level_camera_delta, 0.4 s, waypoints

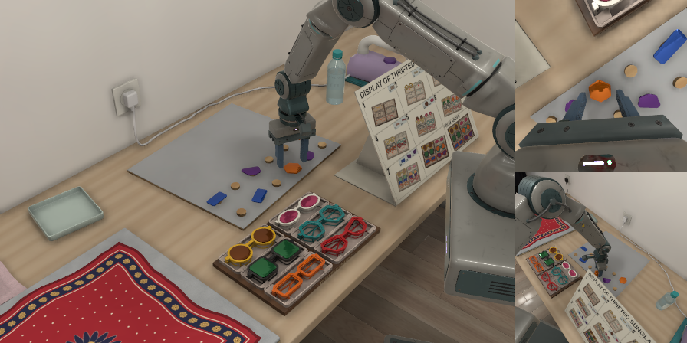R 70 896 1271, 0 100 -1, -92 0 -39, 56. Base. Camera 1719, -1 59 81, 100 2 0

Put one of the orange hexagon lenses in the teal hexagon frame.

R502516499500501500500
